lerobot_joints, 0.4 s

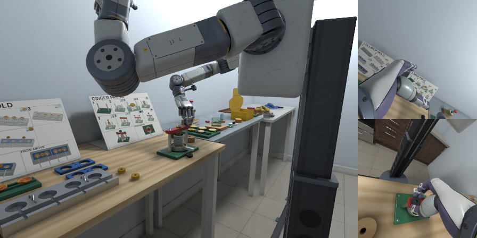R joints 80 49 -103 96 -61 76 77, 424 -203 144, -1 -1 -100, -77 63 0, 22, tips 17 29 124, 24 65 125, 7 67 125, -10 42 57, -22 42 51. L joints 62 35 -13 117 63 -85 96, 553 136 605, 24 -91 -34, -95 -29 9, 96, tips 15 12 123, 21 -106 124, 4 -106 125, -13 -107 122, -28 -104 102. Torso joints 835. Base. Camera 2 779 368, 42 -89 -19, -90 -43 1
{"right_j1.pos": 79.7, "right_j2.pos": 48.9, "right_j3.pos": -102.6, "right_j4.pos": 95.6, "right_j5.pos": -60.9, "right_j6.pos": 76.2, "right_j7.pos": 77.2, "right_grip.pos": 22, "right_thumb_x.pos": 16.6, "right_thumb_y.pos": 29.3, "right_thumb_z.pos": 124.3, "right_index_x.pos": 23.8, "right_index_y.pos": 64.7, "right_index_z.pos": 124.8, "right_middle_x.pos": 6.8, "right_middle_y.pos": 67.0, "right_middle_z.pos": 124.8, "right_ring_x.pos": -10.5, "right_ring_y.pos": 42.2, "right_ring_z.pos": 56.6, "right_little_x.pos": -21.9, "right_little_y.pos": 42.3, "right_little_z.pos": 51.3, "left_j1.pos": 62.5, "left_j2.pos": 35.1, "left_j3.pos": -13.3, "left_j4.pos": 116.9, "left_j5.pos": 63.3, "left_j6.pos": -85.2, "left_j7.pos": 96.3, "left_grip.pos": 100, "left_thumb_x.pos": 15.0, "left_thumb_y.pos": 12.0, "left_thumb_z.pos": 123.1, "left_index_x.pos": 21.1, "left_index_y.pos": -105.6, "left_index_z.pos": 124.2, "left_middle_x.pos": 4.0, "left_middle_y.pos": -106.2, "left_middle_z.pos": 125.3, "left_ring_x.pos": -12.6, "left_ring_y.pos": -106.9, "left_ring_z.pos": 121.5, "left_little_x.pos": -28.1, "left_little_y.pos": -104.4, "left_little_z.pos": 102.2, "t1.pos": 835.1, "forward.pos": 0.0, "left.pos": 0.0, "turn_left.pos": 0.0}

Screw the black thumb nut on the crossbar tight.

{"right_j1.pos": 78.6, "right_j2.pos": 63.7, "right_j3.pos": -104.3, "right_j4.pos": 110.8, "right_j5.pos": -71.0, "right_j6.pos": 44.0, "right_j7.pos": 122.4, "right_grip.pos": 20, "right_thumb_x.pos": 17.0, "right_thumb_y.pos": 28.2, "right_thumb_z.pos": 124.3, "right_index_x.pos": 24.0, "right_index_y.pos": 65.3, "right_index_z.pos": 124.7, "right_middle_x.pos": 6.7, "right_middle_y.pos": 68.3, "right_middle_z.pos": 124.8, "right_ring_x.pos": -10.5, "right_ring_y.pos": 41.4, "right_ring_z.pos": 56.4, "right_little_x.pos": -21.2, "right_little_y.pos": 41.5, "right_little_z.pos": 52.0, "left_j1.pos": 62.4, "left_j2.pos": 35.2, "left_j3.pos": -13.2, "left_j4.pos": 116.7, "left_j5.pos": 63.3, "left_j6.pos": -85.1, "left_j7.pos": 96.2, "left_grip.pos": 100, "left_thumb_x.pos": 15.0, "left_thumb_y.pos": 12.0, "left_thumb_z.pos": 123.1, "left_index_x.pos": 21.1, "left_index_y.pos": -105.6, "left_index_z.pos": 124.2, "left_middle_x.pos": 4.0, "left_middle_y.pos": -106.2, "left_middle_z.pos": 125.3, "left_ring_x.pos": -12.6, "left_ring_y.pos": -106.9, "left_ring_z.pos": 121.5, "left_little_x.pos": -28.2, "left_little_y.pos": -104.4, "left_little_z.pos": 102.2, "t1.pos": 835.1, "forward.pos": 0.0, "left.pos": 0.0, "turn_left.pos": 0.0}
